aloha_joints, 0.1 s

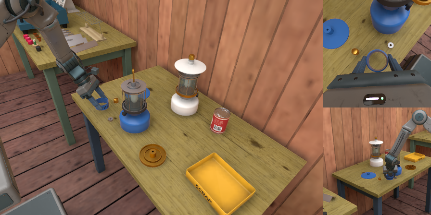R joints -15 49 19 108 -76 47 -41, 561 157 51, 36 -40 -84, -73 -69 1, 61. Torso joints 403. Base. Camera 257 -586 661, 52 58 -63, 77 -64 5
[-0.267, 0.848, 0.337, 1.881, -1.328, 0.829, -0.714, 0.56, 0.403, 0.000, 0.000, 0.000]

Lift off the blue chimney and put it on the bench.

[-0.292, 0.898, 0.313, 1.870, -1.371, 0.809, -0.659, 0.51, 0.404, 0.000, 0.000, 0.000]
